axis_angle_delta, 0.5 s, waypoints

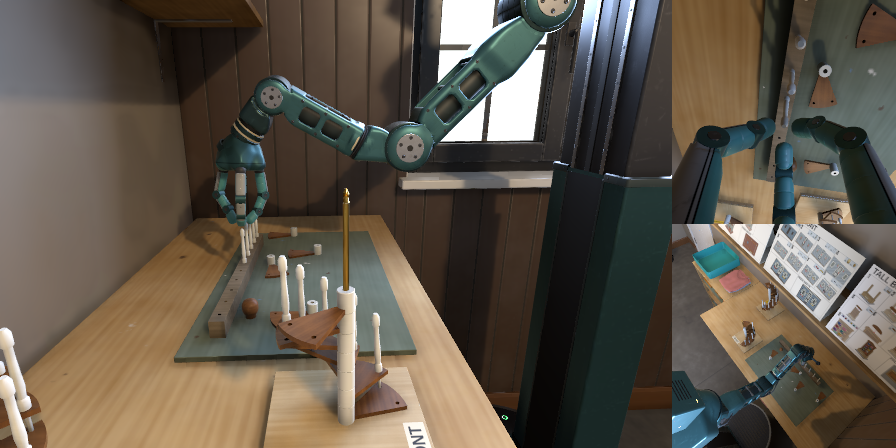R 636 31 133, 4 12 -99, -94 34 0, 20, tips 0 -19 153, 15 9 152, -15 9 152. Base. Camera 473 779 337, -3 -96 -28, -100 3 -1

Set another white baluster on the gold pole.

position: 0.1 0.3 -3.5; rotation: -0.33 -0.94 -0.10 0.1; gripper: 2.0; thumb: 0.0 0.1 0.0; index: 0.0 0.0 0.0; middle: 0.0 0.0 0.0
base: 0.0 0.0 0.0
